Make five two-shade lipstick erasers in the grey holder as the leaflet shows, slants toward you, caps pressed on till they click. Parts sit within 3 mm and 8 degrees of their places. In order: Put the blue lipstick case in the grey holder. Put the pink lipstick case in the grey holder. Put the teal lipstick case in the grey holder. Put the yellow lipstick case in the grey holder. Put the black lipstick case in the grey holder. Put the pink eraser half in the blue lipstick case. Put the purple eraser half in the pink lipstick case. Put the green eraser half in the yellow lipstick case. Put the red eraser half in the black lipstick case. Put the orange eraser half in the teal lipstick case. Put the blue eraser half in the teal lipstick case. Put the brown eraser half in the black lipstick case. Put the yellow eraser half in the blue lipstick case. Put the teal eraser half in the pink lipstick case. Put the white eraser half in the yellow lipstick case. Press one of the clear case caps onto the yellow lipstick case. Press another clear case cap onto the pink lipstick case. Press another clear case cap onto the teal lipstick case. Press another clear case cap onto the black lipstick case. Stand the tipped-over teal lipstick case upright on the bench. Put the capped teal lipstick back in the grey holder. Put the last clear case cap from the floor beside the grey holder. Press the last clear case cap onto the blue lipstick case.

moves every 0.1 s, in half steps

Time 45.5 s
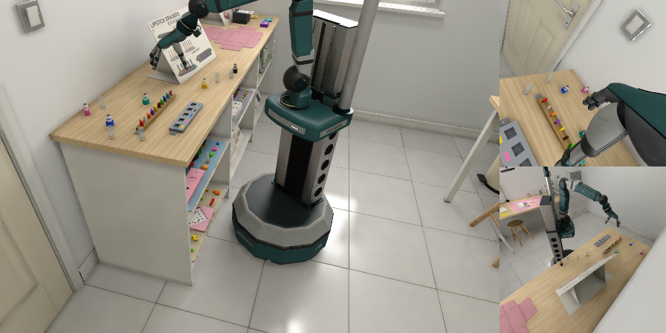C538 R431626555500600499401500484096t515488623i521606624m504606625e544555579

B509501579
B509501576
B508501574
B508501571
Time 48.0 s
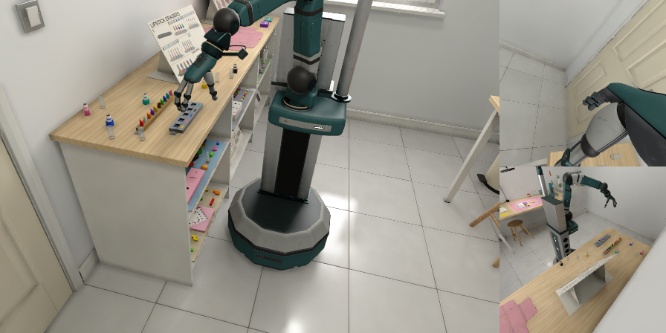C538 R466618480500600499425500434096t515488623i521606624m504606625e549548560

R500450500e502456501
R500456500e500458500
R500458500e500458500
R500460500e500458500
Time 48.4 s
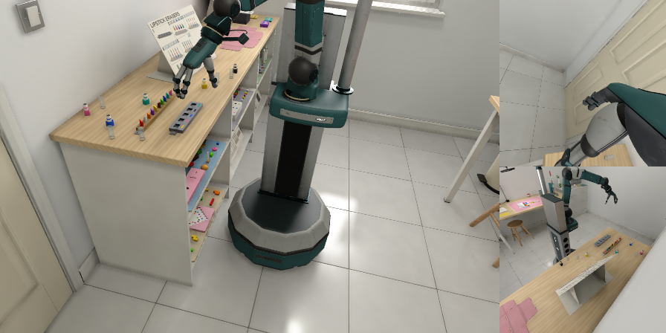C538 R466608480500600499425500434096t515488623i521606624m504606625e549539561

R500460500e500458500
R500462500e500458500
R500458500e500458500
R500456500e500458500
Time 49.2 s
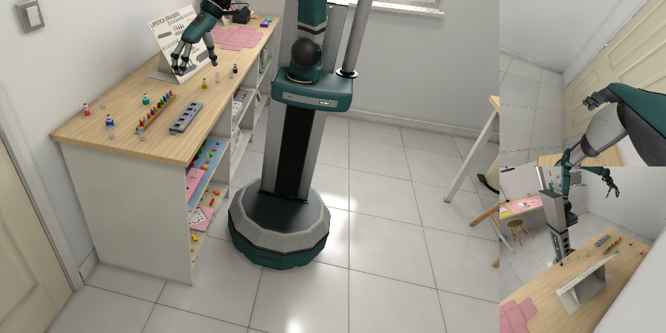C538 R466592480500600499425500434096t515488623i521606624m504606625e549522560

hold
hold
hold
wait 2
Ri499500500m500493500
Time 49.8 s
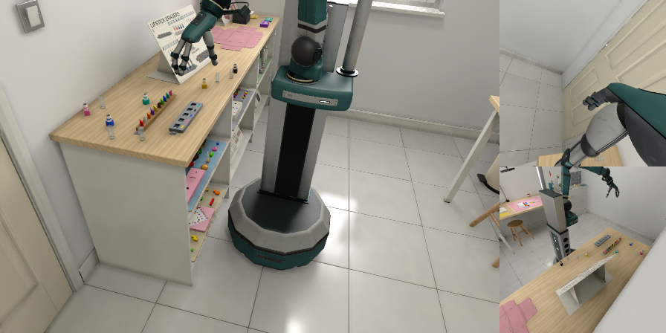C538 R466591480500600499425500434096t515488623i521606624m504606625e549521560

Ri497500500m500467494
Ri495500500m501444473
Ri495500500m502448456
Rm502470460
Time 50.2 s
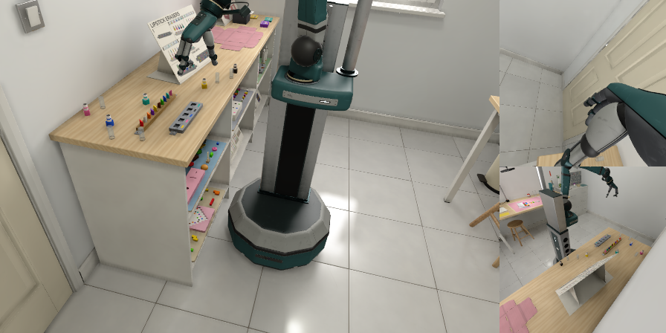C538 R466591480500600499425500434076t515488623i517605624m505553601e549521560

Rm501491477
Rm500497491
Rm500499494
Rm500500496
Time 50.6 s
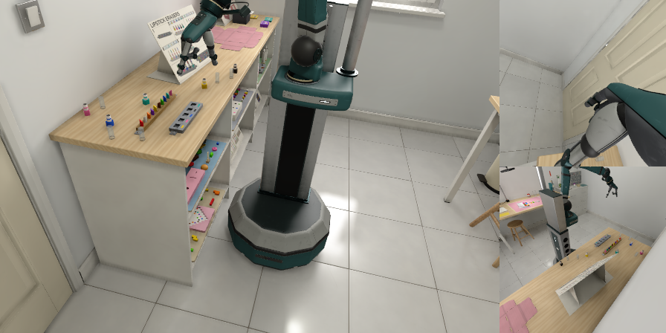C538 R466591480500600499425500434071t515488623i515605624m506543577e549521560

hold
hold
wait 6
R490518508500502500500
R480542516500506500500
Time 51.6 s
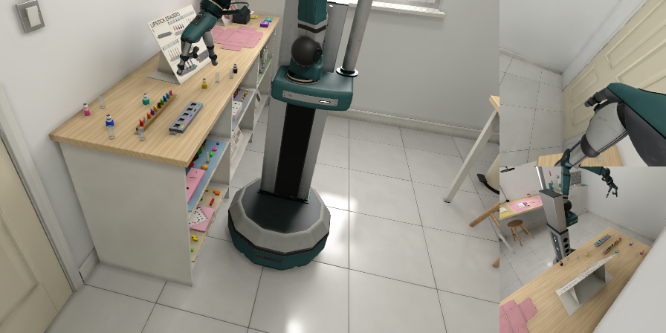C538 R465593480500600499425500434071t515488623i515605624m506543575e549521560

R462572530500510500500
R445590541500514500500
R427598550500518500500
R414596556500520500500
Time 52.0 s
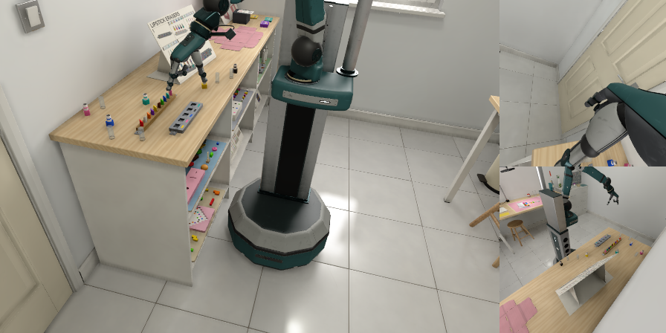C538 R455610488501600499419500442071t515488623i515605624m506543575e541523556

R400586559502520501500
R392576561501520503500t500505502i500490502
R384566561501522503500t500512502i500483502
R382558562499522502500t500511501i500484501
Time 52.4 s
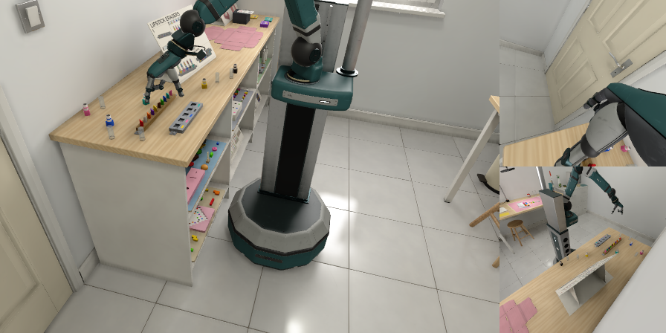C538 R433627499501600500411500455062t515493624i515596626m506543575e524529550

R378554564502520501500t500512500i500489500
R377550566502518501500t500509500i500489500
R377548568501518503500t500511500i500488500
R381546571501518503500t500512500i500489500
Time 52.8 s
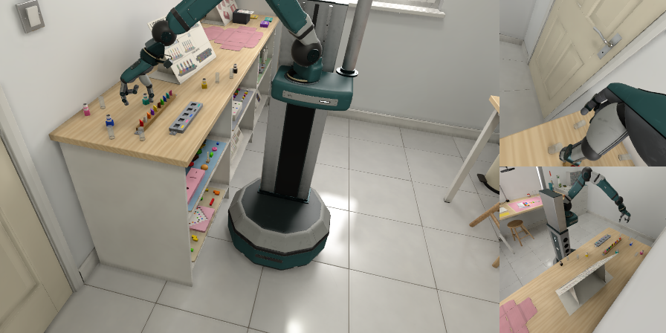C538 R408638512501600500405501468041t515506625i515581626m506543575e505540549

R385548575501518503500t500510500i500495500
R388548578501516503500t500509500i500495500
R399548575501516503500t499500500i500499500
R414546571501514503500t500507499i501488498m500500498
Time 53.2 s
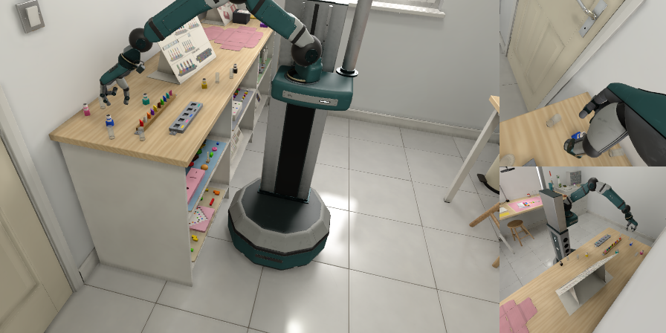C538 R387647525501600500403501478027t515516625i515574626m506543575e489556553

R431546563501512503500t500503500i500498500m501500500
R447544552501508503500t500505500
R464542537501506503500t500509499i500494499m501500500
R479538522t500502500i499501500m499500500
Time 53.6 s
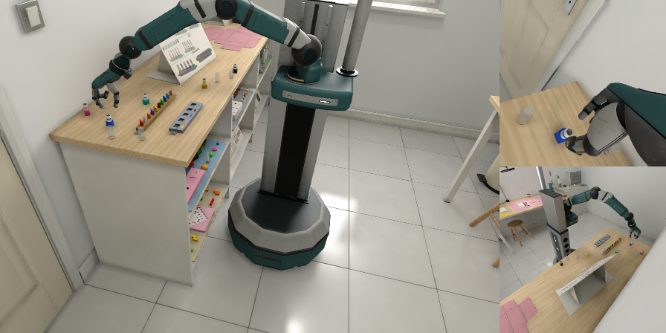C538 R373658537501600500401501486020t515522624i516570625m507543574e481569556

R491524511499502502500m499500500
hold
hold
Ri500501500
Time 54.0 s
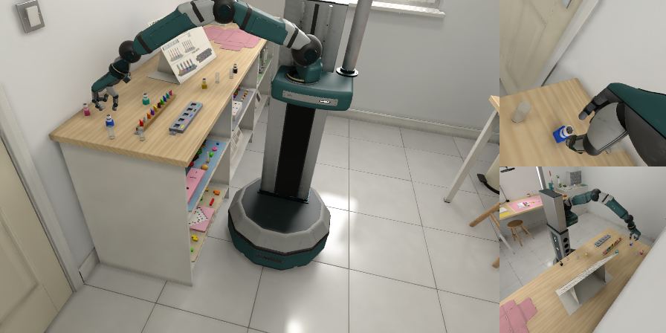C538 R372661538500600500401500487020t515522624i515571625m506543574e479571557

R499502502
R497514501
R496524500
R496530500
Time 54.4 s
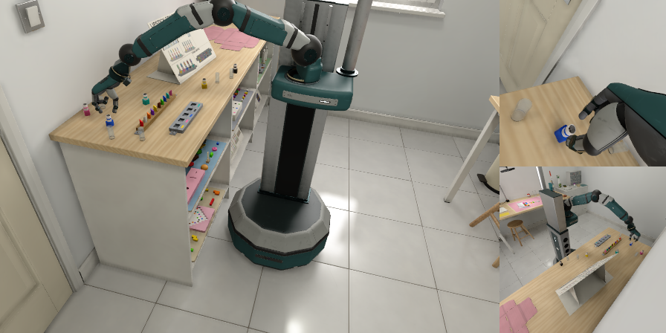C538 R371664538500600500401500487020t515522624i515572625m506543574e479573557

R498528499
R500528500
R500524500
R500514500
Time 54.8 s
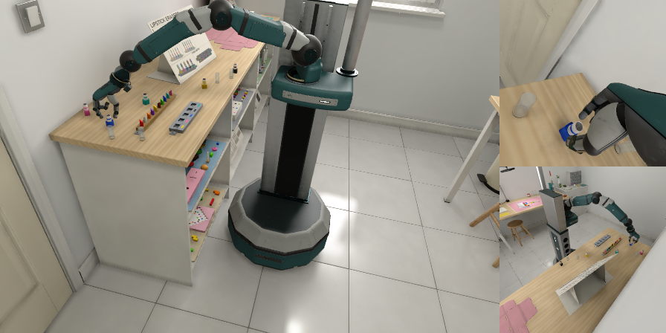C538 R371669538500600500401500487020t515522624i515572625m506543574e477577556

hold
hold
Rt500505500i500495500
hold
Rt500505500i500495500
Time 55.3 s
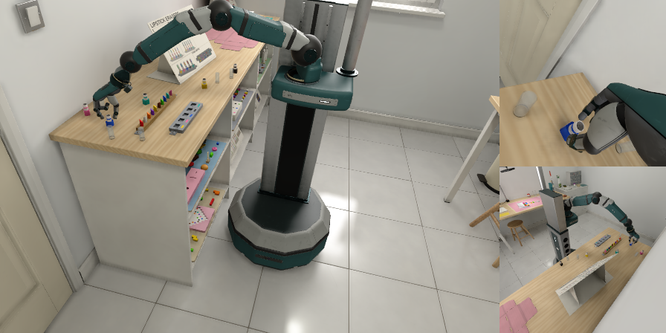C538 R371670538500600500401500487015t515525624i515569625m506543574e477577556

Rt500505500i500495500
Rt500504500i500495500
Rt500504500i500495500
Rt500504500i500495500
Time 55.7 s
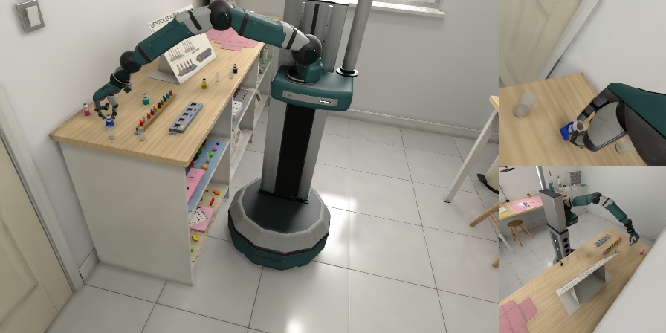C538 R371670538500600500401500487008t515530624i516563626m506543574e477577556

Rt500505500i500495500
Rt500505500i501494500
Rt500503499i500496499
R500498500t500505498i501494498m500500497
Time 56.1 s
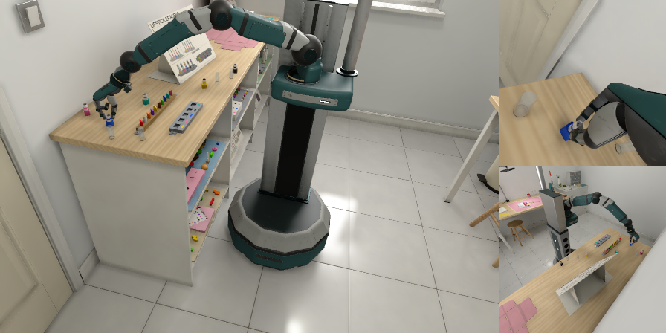C538 R371670538500600500401500487005t515532625i516561626m506543574e477577556

R500486500
R500470500t500509498i501492498m500500497
R500450500m500500497
R500438500
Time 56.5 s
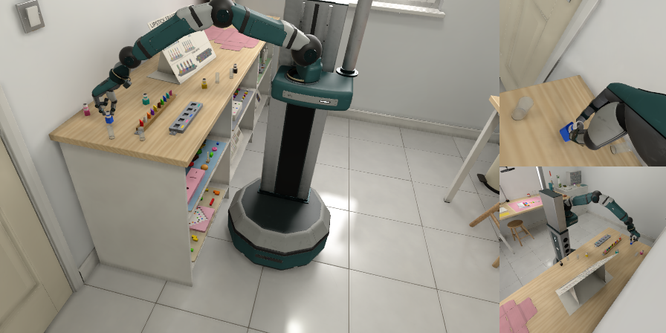C538 R371664538500600500401500487004t515532625i515560626m506544571e478574557

R500444500t501508498m500500497
R500458500
R500478500m500500497
hold
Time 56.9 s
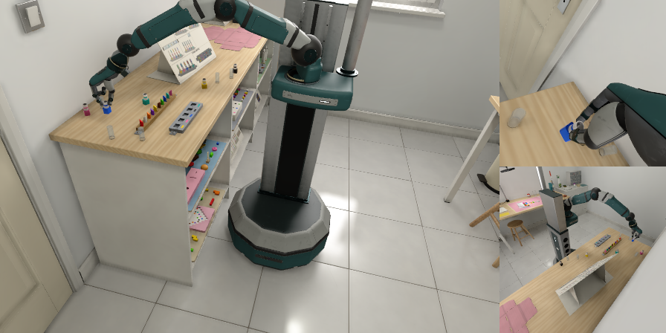C538 R371655538500600500401500487004t515532625i515560626m506544568e480569557

hold
B499500500
B490500501
B475500503
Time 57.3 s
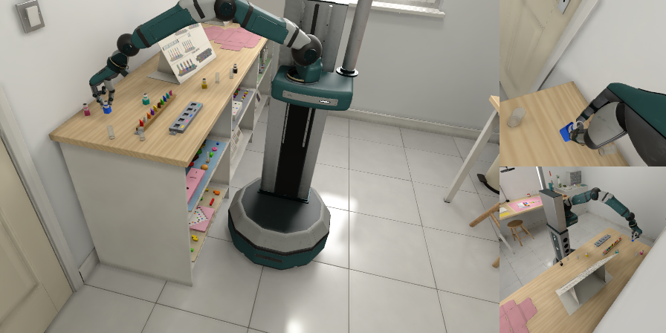C538 R371655539500600500401500487004t515532625i515560626m506544567e481569558

B462500506
B459500506
B467500506
B482500504
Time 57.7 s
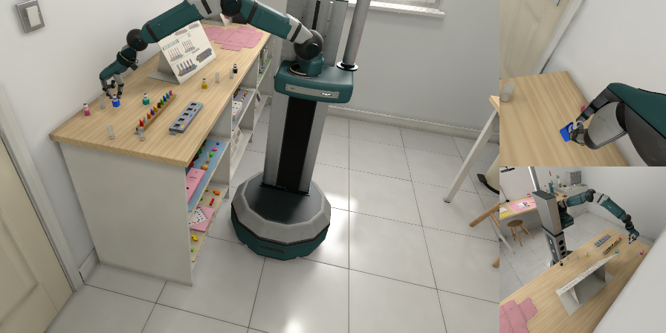C538 R376655553500600500401500485004t515532625i515560626m506544567e485569572

hold
hold
hold
R501500503500500500500
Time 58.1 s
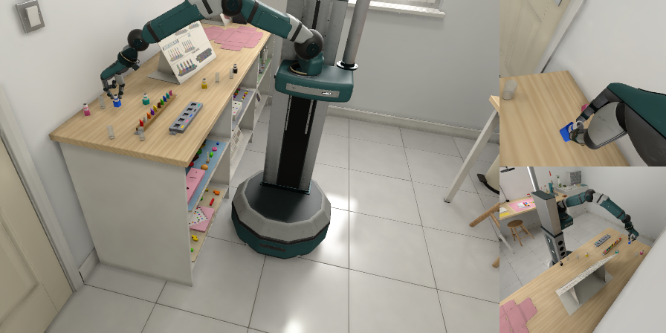C538 R376655552500600500401500485004t515532625i515560626m506544567e485569573

hold
R500500500
hold
hold
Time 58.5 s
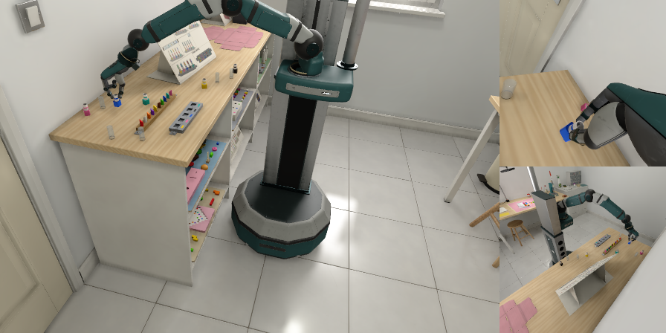C538 R376655553500600500401500485004t515532625i515560626m506544567e485569573

hold
R521500501
R544500505
R573496509
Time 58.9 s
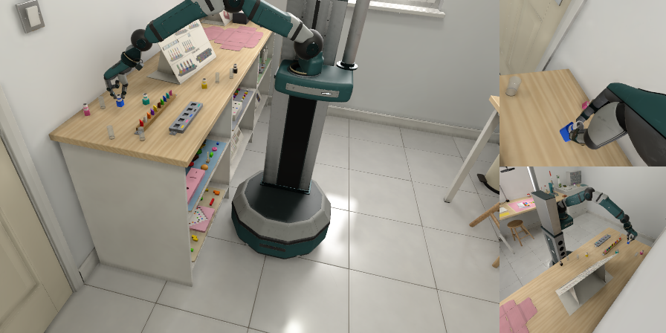C538 R381655553500600500401500485004t515532625i515560626m506544567e488565573

R594496513
R606498513500500500500
R608498513500500500500
R607498512500500500500
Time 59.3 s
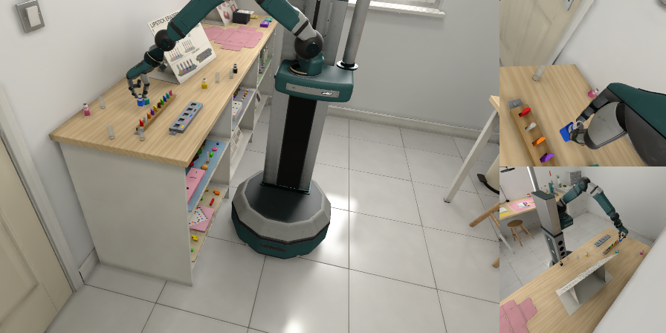C538 R401655556499600500401498485004t515532625i515560626m506544566e499548575

R608498513t502508498
R608498513500500500500
R606498513
R604500512
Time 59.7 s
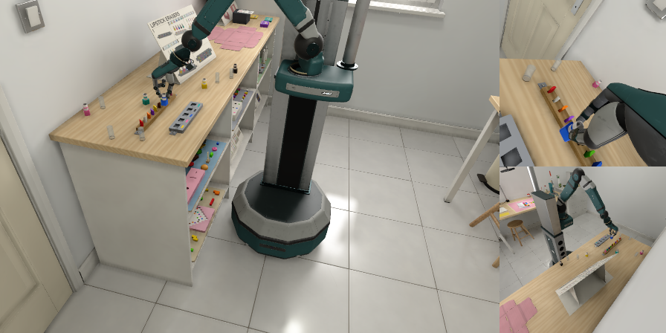C538 R421654559497600499401497485004t516532625i515560626m506544566e512537577

R598502511
R576512508
R547524504500500500500
R522534502
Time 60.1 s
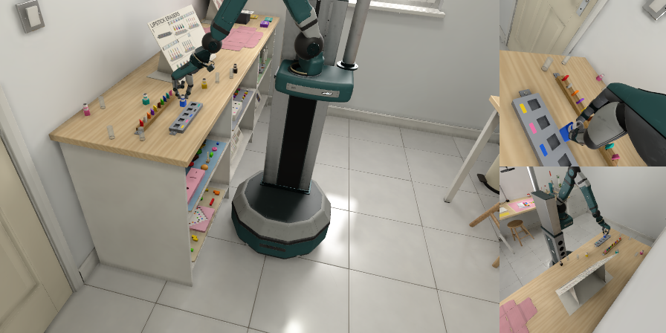C538 R440657561497600499401497485004t516532625i515560626m506544566e519532578

R509538501
R503538499499500497500
R500534500
R500520500500500500500
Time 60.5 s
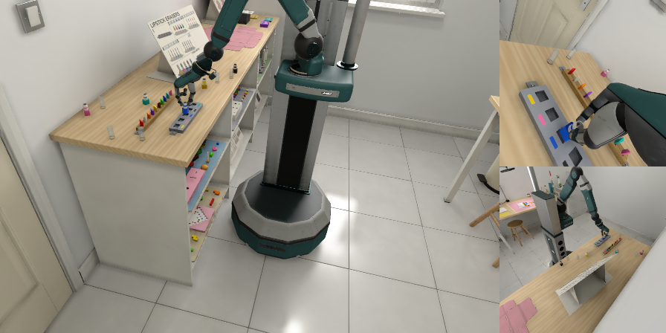C538 R441664561498600499401498485004t516532625i515560626m506544566e513536577

hold
hold
hold
hold
R498500499502496501500
